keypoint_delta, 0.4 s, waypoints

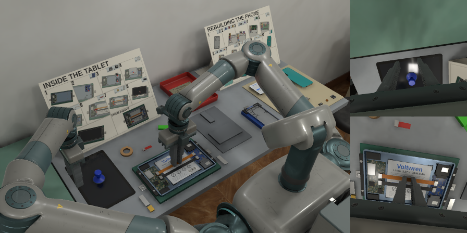R 34 989 868, 0 100 0, 81 0 59, 13. L -303 953 756, 0 100 -1, -59 0 81, 50. Camera 1022, 2 66 75, 100 -3 0

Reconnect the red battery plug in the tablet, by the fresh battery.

R472484519495499496508499506 L500500500500500501500501501
